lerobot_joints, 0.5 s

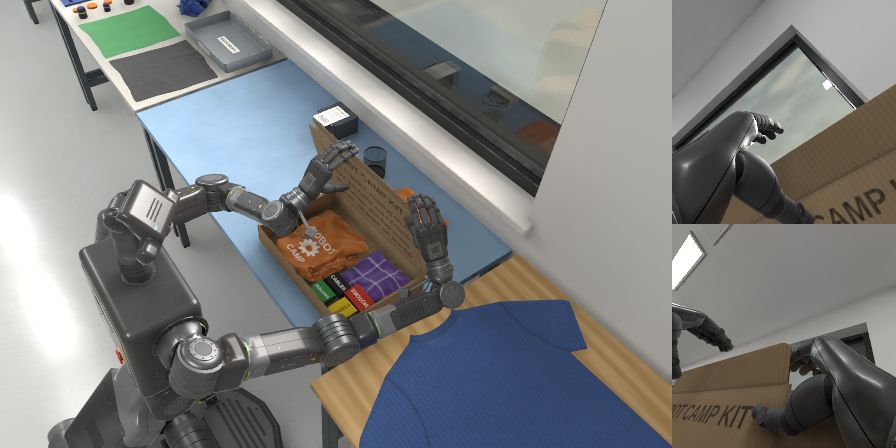R joints 70 8 8 30 128 -87 -99, 659 -146 357, 32 94 11, -21 -4 98, 62, tips 31 12 124, 18 89 126, 4 90 125, -12 92 122, -27 93 108. L joints 72 21 -66 110 -39 -75 75, 595 34 396, 98 1 -18, -18 -2 -98, 96, tips 15 12 123, 22 -105 124, 4 -106 125, -13 -107 122, -28 -105 102. Torso joints 260. Base. Camera -72 -850 1385, 39 55 -74, 82 -57 1
{"right_j1.pos": 69.8, "right_j2.pos": 8.0, "right_j3.pos": 8.5, "right_j4.pos": 30.4, "right_j5.pos": 127.8, "right_j6.pos": -86.6, "right_j7.pos": -99.1, "right_grip.pos": 64, "right_thumb_x.pos": 30.5, "right_thumb_y.pos": 12.4, "right_thumb_z.pos": 124.0, "right_index_x.pos": 17.7, "right_index_y.pos": 88.5, "right_index_z.pos": 125.7, "right_middle_x.pos": 4.0, "right_middle_y.pos": 90.0, "right_middle_z.pos": 125.1, "right_ring_x.pos": -12.2, "right_ring_y.pos": 91.8, "right_ring_z.pos": 121.5, "right_little_x.pos": -27.4, "right_little_y.pos": 92.7, "right_little_z.pos": 107.9, "left_j1.pos": 71.7, "left_j2.pos": 21.2, "left_j3.pos": -66.4, "left_j4.pos": 109.9, "left_j5.pos": -38.5, "left_j6.pos": -74.8, "left_j7.pos": 75.2, "left_grip.pos": 100, "left_thumb_x.pos": 14.6, "left_thumb_y.pos": 11.8, "left_thumb_z.pos": 122.6, "left_index_x.pos": 21.5, "left_index_y.pos": -105.2, "left_index_z.pos": 124.0, "left_middle_x.pos": 4.2, "left_middle_y.pos": -105.9, "left_middle_z.pos": 125.3, "left_ring_x.pos": -13.0, "left_ring_y.pos": -106.8, "left_ring_z.pos": 121.9, "left_little_x.pos": -28.1, "left_little_y.pos": -104.5, "left_little_z.pos": 102.1, "t1.pos": 260.4, "forward.pos": 0.0, "left.pos": 0.0, "turn_left.pos": 0.0}

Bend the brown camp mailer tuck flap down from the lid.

{"right_j1.pos": 70.0, "right_j2.pos": 8.1, "right_j3.pos": 8.6, "right_j4.pos": 29.7, "right_j5.pos": 127.8, "right_j6.pos": -87.4, "right_j7.pos": -101.0, "right_grip.pos": 74, "right_thumb_x.pos": 15.4, "right_thumb_y.pos": 3.9, "right_thumb_z.pos": 124.3, "right_index_x.pos": 21.4, "right_index_y.pos": 90.1, "right_index_z.pos": 125.7, "right_middle_x.pos": 4.1, "right_middle_y.pos": 89.7, "right_middle_z.pos": 125.1, "right_ring_x.pos": -12.3, "right_ring_y.pos": 91.6, "right_ring_z.pos": 121.5, "right_little_x.pos": -27.4, "right_little_y.pos": 92.7, "right_little_z.pos": 108.0, "left_j1.pos": 71.0, "left_j2.pos": 20.2, "left_j3.pos": -67.5, "left_j4.pos": 102.3, "left_j5.pos": -41.8, "left_j6.pos": -69.8, "left_j7.pos": 80.1, "left_grip.pos": 100, "left_thumb_x.pos": 14.7, "left_thumb_y.pos": 11.0, "left_thumb_z.pos": 123.2, "left_index_x.pos": 21.5, "left_index_y.pos": -105.4, "left_index_z.pos": 123.9, "left_middle_x.pos": 3.7, "left_middle_y.pos": -106.6, "left_middle_z.pos": 125.3, "left_ring_x.pos": -13.0, "left_ring_y.pos": -106.7, "left_ring_z.pos": 122.0, "left_little_x.pos": -28.1, "left_little_y.pos": -104.7, "left_little_z.pos": 102.2, "t1.pos": 261.0, "forward.pos": 0.1, "left.pos": 0.2, "turn_left.pos": 0.0}
